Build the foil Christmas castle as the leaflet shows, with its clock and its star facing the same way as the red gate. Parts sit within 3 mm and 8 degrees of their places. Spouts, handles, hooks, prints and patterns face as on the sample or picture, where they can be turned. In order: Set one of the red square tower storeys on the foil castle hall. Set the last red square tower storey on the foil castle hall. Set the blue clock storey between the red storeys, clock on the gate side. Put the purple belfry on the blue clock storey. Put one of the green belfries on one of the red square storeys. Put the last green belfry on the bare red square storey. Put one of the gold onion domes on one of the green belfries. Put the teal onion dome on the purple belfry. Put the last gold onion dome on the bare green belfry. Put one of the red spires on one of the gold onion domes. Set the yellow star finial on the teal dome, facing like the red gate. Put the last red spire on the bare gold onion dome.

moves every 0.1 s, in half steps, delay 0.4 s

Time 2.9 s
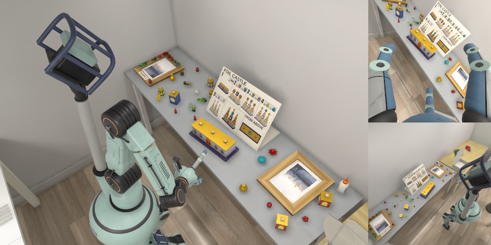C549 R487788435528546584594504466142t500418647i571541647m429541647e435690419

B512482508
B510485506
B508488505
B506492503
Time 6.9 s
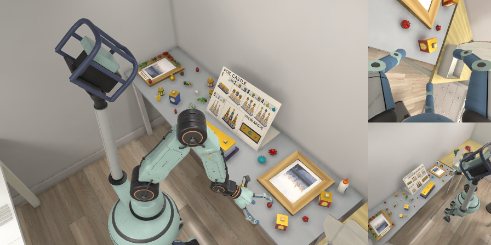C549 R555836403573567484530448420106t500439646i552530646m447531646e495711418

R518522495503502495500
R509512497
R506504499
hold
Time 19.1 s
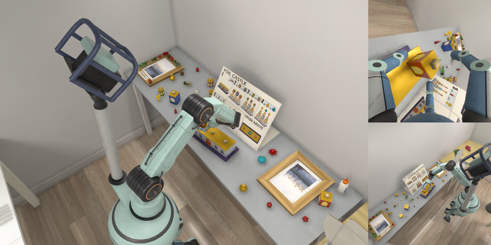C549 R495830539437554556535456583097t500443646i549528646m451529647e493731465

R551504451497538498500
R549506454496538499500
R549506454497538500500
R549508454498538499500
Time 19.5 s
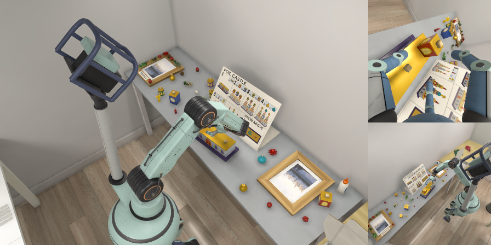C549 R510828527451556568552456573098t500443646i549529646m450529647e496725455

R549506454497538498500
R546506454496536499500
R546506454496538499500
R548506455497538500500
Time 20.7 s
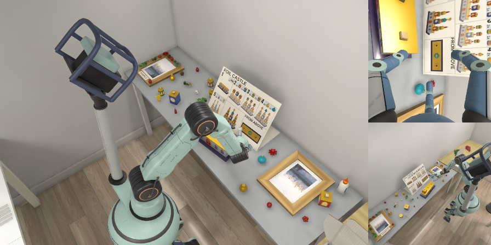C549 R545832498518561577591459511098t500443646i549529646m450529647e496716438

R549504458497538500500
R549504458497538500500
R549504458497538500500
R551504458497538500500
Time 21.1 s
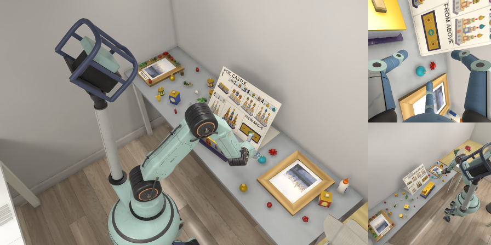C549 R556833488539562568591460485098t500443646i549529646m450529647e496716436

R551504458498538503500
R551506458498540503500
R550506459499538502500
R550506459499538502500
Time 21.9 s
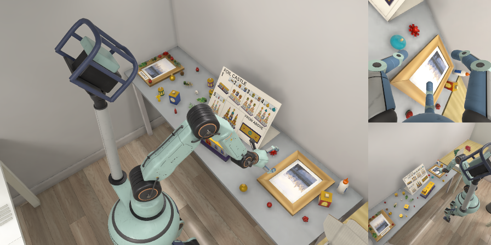C549 R580836469567566535570462439098t500443646i549529646m450529647e498718436

R551506462499536502500
R547508464499534502500
R543506466499532502500
R541506470500530503500
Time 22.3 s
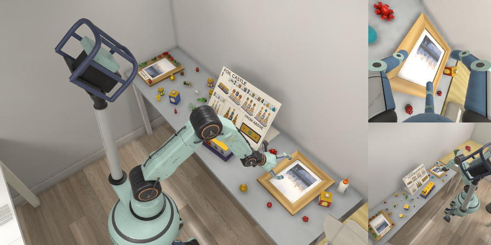C549 R591837459573567515550463422098t500443646i549529646m450529647e501721437

R541506470502528501500
R539508469500528500500
R542506468500530500500
R544508468502532501500
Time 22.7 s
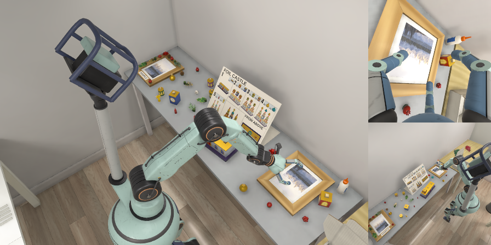C549 R601838451573569497531463412098t500443646i549529646m450529647e505726438

R548512463500532503500
R559514453499532502500
R568520448500532500500
R563526451502522501500
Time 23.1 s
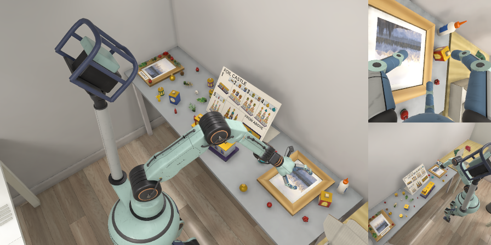C549 R610840444570569482512464407098t500443646i549529646m450529647e509733439

R553528462500512500500
R535520474
R517514490
R507506497501500498500
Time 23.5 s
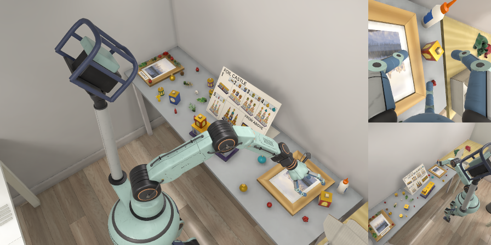C549 R623845433563571468492465407098t500443646i549529646m450529647e517747437

hold
hold
hold
R504504498t500512500i490494500m510494500
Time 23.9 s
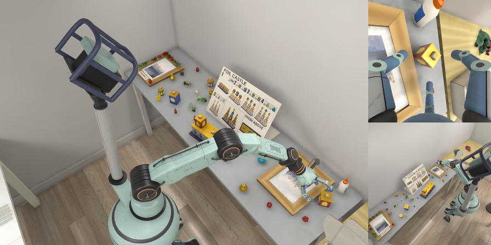C549 R628848430562571466490465407098t500443646i549529646m450529647e520754435

R511512495t500506500i494496500m506497500
R520522489500502500500i497498500m503499500
R527530485t500504500i496498500m504498500
R530534485t500506500i492495500m508495499
R529534486t500504500i497498500m503498500
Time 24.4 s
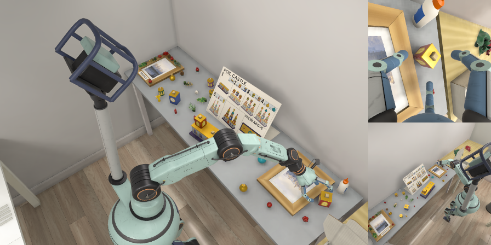C549 R629849429562571467490465407087t500449646i545526646m455526647e520755435

R522526489t500506499i493496499m507496499
R514514490t500500501i501501500m499500500
R506506495t500499500
hold
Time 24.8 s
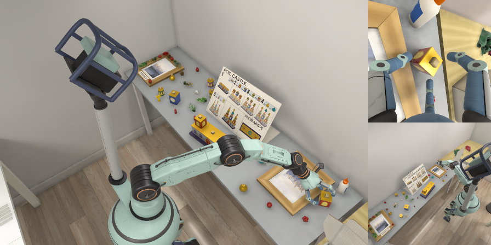C549 R634856426562571466489465407074t500454646i538522646m461523646e523767433

Rt500499500
hold
Rt500505500i496497500m504498500
hold
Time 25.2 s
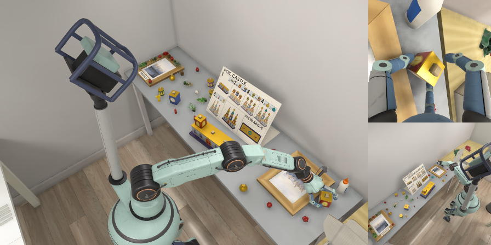C549 R637858425562571466489465407073t500455646i538522646m461522646e524771432

Rt500505500i496498500m504498500
Rt500505500i496498500m504498500
Rt500505500i496498500m504498500
Rt500505500i496498500m504498500
Rt500505500i496498500m504498500
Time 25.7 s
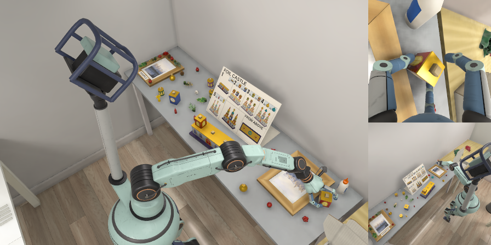C549 R637858425562571466489465407066t500459646i536520646m464521646e524771432

Rt500502500i496498500m504498500
Rt500499500i496498500m499500500
Ri496498500m499500500
Rt500508498i493496498m508495498
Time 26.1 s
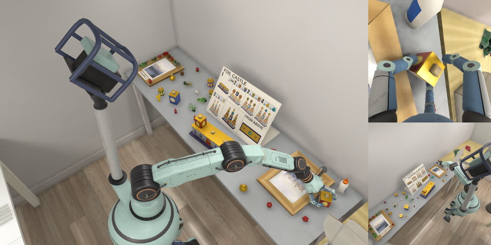C549 R637858425562571466489465407057t500464647i531518646m468519646e524771432

Rt500515496i485491494m517490494
Rt500520493i479487490m523486490
Rt500518494m522486491
hold
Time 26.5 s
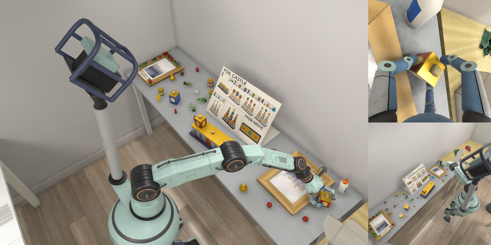C549 R637858425562571466489465407053t500465647i528516647m469518647e524771432

hold
R500496500
R500488500
R497474500
R491464506
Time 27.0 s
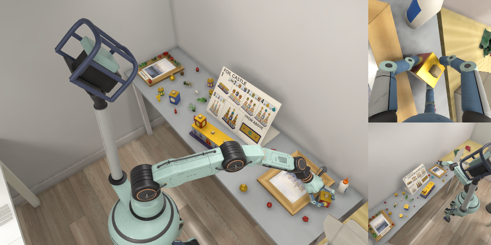C549 R637858425562571466489465407049t500467646i526516646m471518646e524771432

R468462524
R446464543
R430468556
R419472563
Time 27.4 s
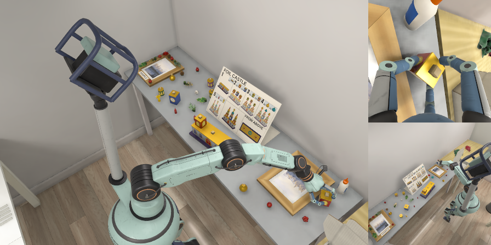C549 R636853425562571466489465407049t500467646i526515645m471518646e523766432

R415474565
R413476566
R413478566500496503500
R413478566500488503500
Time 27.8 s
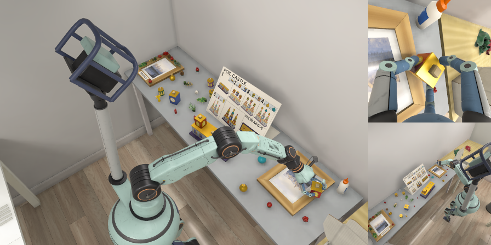C549 R622846436563570466489465407049t500467646i526515645m471518646e517749439

R411480565500478503500
R413482562500470503500
R413482562500466500500
R412482563500464500500i481489492
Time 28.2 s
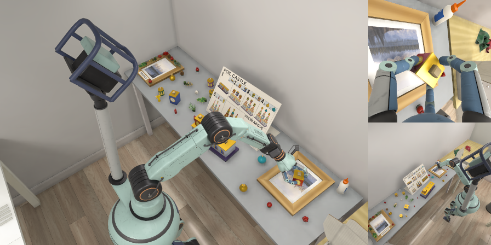C549 R603841450564571469494465407049t500467646i526515645m471518646e507735446

R412482563500462503500
R413482562500462503500
R412484563499464502500
R415484563499464502500
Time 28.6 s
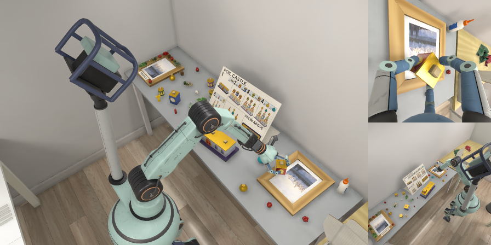C549 R585837464570570486517465408049t500467646i526515645m471518646e496722449

R415482563502462501500
R416484561502464501500
R415484563500462500500
R417486564500462500500
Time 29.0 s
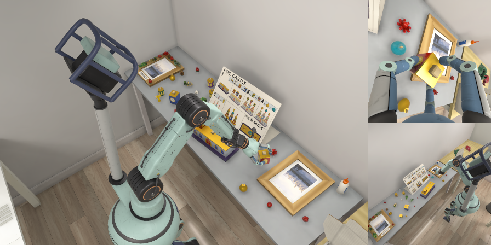C549 R566833479570571505542465416049t500467646i526516645m470518646e486713450

R417486564499462502500
R417488564499464502500
R417492564502466501500
R422496560502470501500
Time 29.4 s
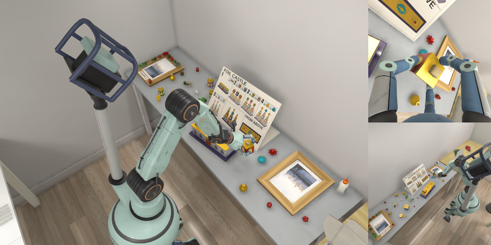C549 R547829493567570525563465431049t500467646i526516645m470518646e477708450

R440504548500480500500
R460512533
R480514518
R494512505502498501500
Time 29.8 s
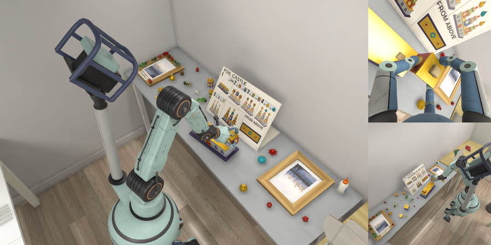C549 R529828506558571540578465449049t500467646i526516645m470518646e471704451

R499506502
hold
hold
hold
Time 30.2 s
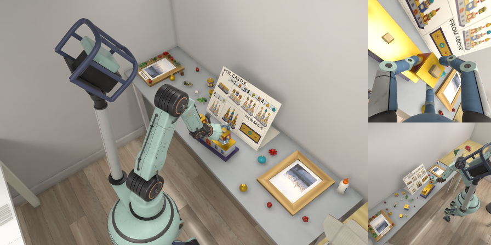C549 R523830511557571543580465452049t500467646i526516645m470518646e470706455

R507508497
R512516496502502501500
R508514499
R503508500
R500504500t500518494i482488493m521486492
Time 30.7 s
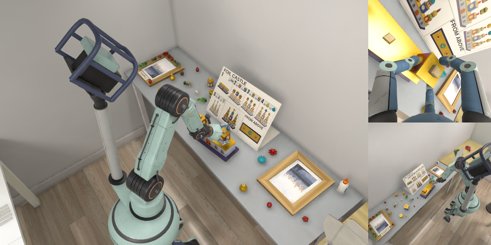C549 R523831511556571543580465452049t500467646i526516645m470518646e471707455

R500506500
R500510500
R500514500
R500514500
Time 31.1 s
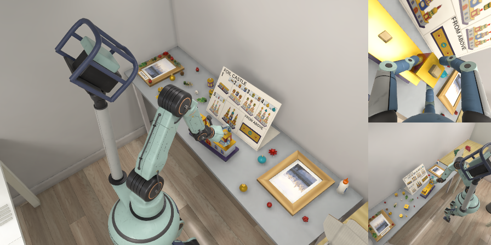C549 R525833511556571543580466451049t500467646i526516645m470518646e472708457

R500516500
R500518500i480488491m519485492
R500520500
hold
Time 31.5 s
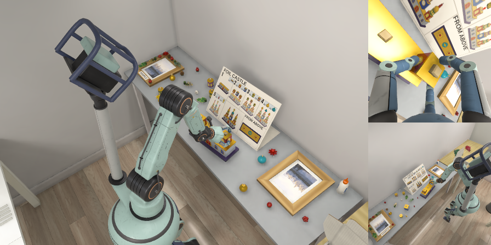C549 R525835511556570543580466451049t500467646i527515646m471518646e473710458

hold
hold
R500506500t500509498i489493497m510491497
R500500500500500500500t500499500i499500500m501500500
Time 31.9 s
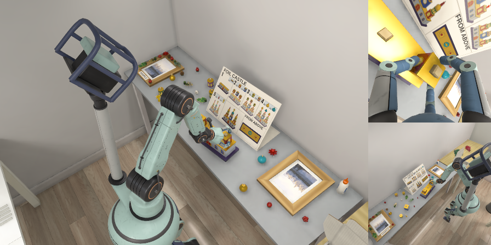C549 R525837511556570543580466451049t500468646i527516646m472519646e474711459

R500500500t500498500i502501500m498501500
R500500500t500496500i503502500m497502500
R498498499t500491500i509505500m492503500
R497492498t500491500i509505500m491503500
R493478495t500494500i506503500m495501500
R489464492
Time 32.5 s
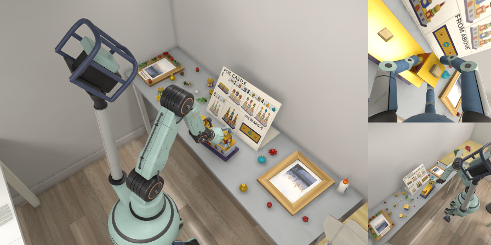C549 R524837511556570543580466451054t500466646i529517646m470521646e474711459

R486442488m500499500
R485426490
R489430492
R495444497
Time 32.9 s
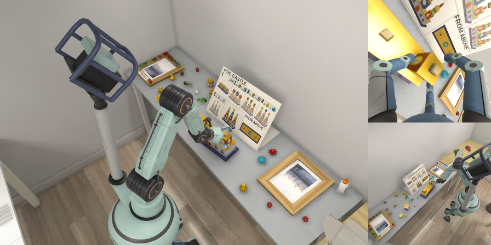C549 R523834510556570543580466451071t500457646i537521646m462523646e471707456

R500466500
R500482500
R500494500
R500498500
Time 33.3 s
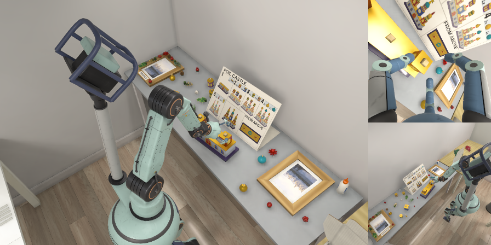C549 R521819508557570543580466451071t500456646i537521646m462522646e463698445

hold
hold
hold
B500503500
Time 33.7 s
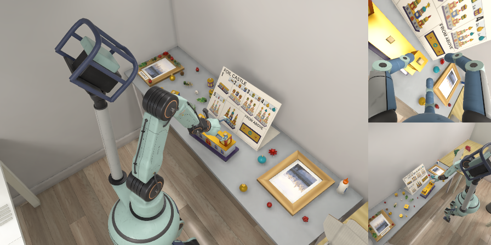C549 R521816508556570543580466451071t500456646i537521646m462522646e461697443

B500506500
B500509500
B500512500
B500515500
B500518500
B500520500
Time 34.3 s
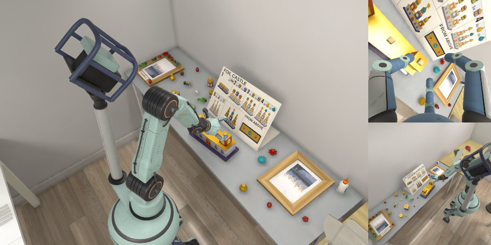C549 R520815509556570543580466451071t500456646i537521646m462522646e460697445

B499523500
B499525500
B500528500
B500530500
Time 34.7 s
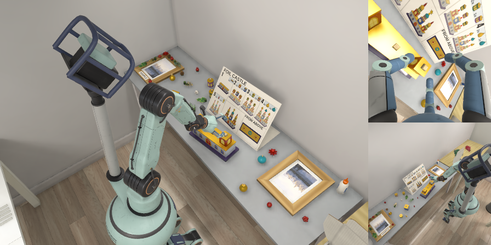C549 R516815515556570543580466451071t500456646i537521646m462522646e456697451

B499532500
R499500502 B499533500
B500535500
B500536500
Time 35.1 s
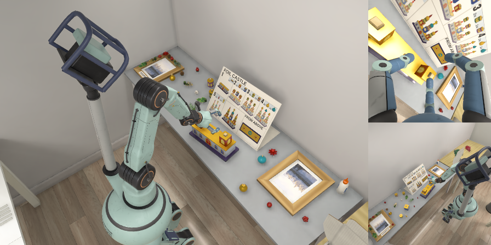C549 R509815524556570543580466451071t500456646i537521646m462522646e448697461

B499537500
B499538500
B499538500
B500539500
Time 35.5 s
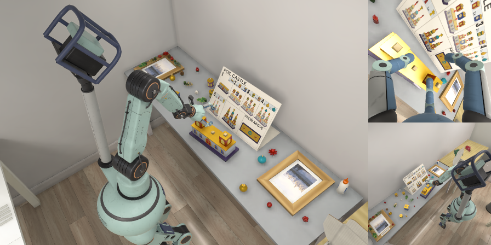C549 R500815536557570543580466451071t500456646i537521646m462522646e440697473

B500540500
B499539500
B499539500
B499538500
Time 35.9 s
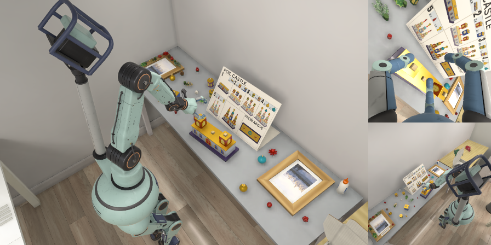C549 R491815550557570543580466451071t500456646i537521646m462522646e430697487

B500537500
B500537500
B499536500
B499534500
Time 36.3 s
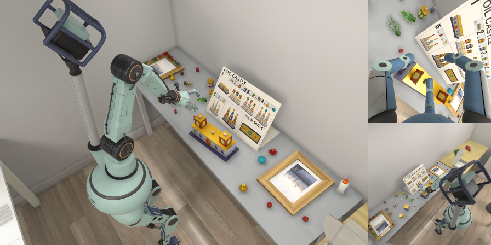C549 R480815564557570543580466451071t500456646i537521646m462522646e420697501

B499532500
B500530500
B500528500
B500526500
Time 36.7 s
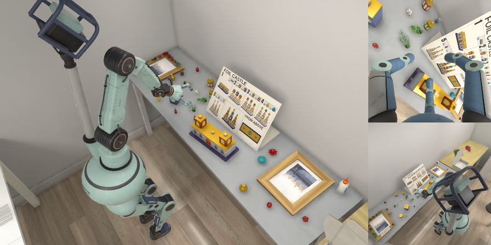C549 R471816577557570543580466451071t500456646i537521646m462522646e411697513

B499523500
B499521500
B500518500
B500515500
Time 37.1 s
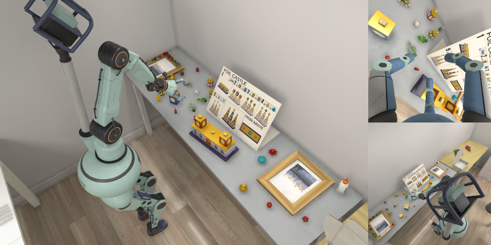C549 R464816587557570543580466451071t500456646i537521646m462522646e404697523

B500512500
B500510500
B500507500
hold
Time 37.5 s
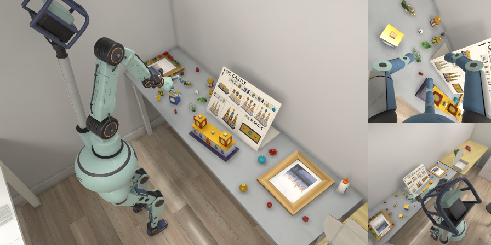C549 R459815594557570543580466451071t500456646i537521646m462522646e399697530

hold
hold
hold
hold
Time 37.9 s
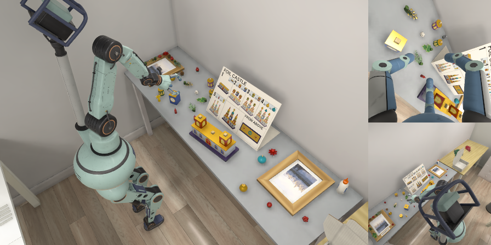C549 R456816598557570543580466451071t500456646i537521646m462522646e397697533

R499504502t500494500i506503500m495503500
R496510502500498500500t500488500i511506500m490505500
R490526508501494498500
R484542513503488495500
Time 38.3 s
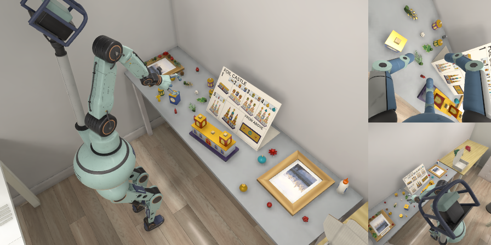C549 R457815597557570543580466451071t500456646i537521646m462522646e397697532

R477562518506478492500
R471576521507468490500m499501500
R467584523510464490500
R466582525511466491500
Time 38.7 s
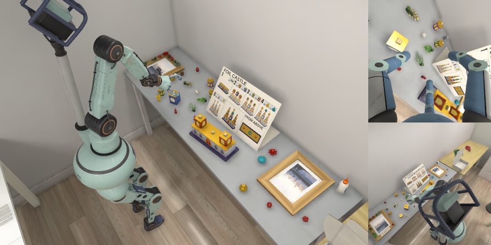C549 R455819599556569546581465453092t500446646i547527647m454527646e400700537

R470574523510472492500
R476560517509478494500
R485540511505486496500
R491520506
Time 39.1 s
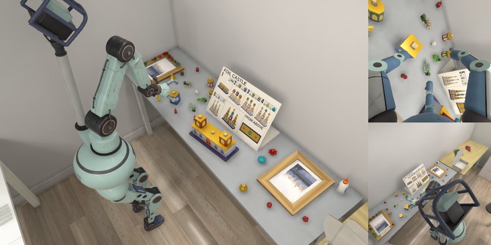C549 R448836604548562561587461471094t500445646i548527646m452527646e412714551

R496508502500498500500
hold
hold
hold
